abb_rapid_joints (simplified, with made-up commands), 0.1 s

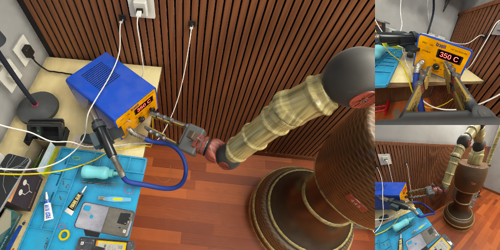R joints 42 41 78 42 27 -69 152, 506 -592 57, 38 -92 -7, -86 -38 33, 35. Torso joints 262. Camera 718 -174 804, -34 -39 -86, -77 63 2
MoveAbsJ [42.4,41.1,78.1,41.5,27.0,-68.7,152.0], v10, fine, tool0;
g_MoveTo 34.9;
Set_torso [262.0];

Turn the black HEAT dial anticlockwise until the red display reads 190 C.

MoveAbsJ [43.1,44.3,75.9,39.1,26.4,-67.7,151.2], v150, fine, tool0;
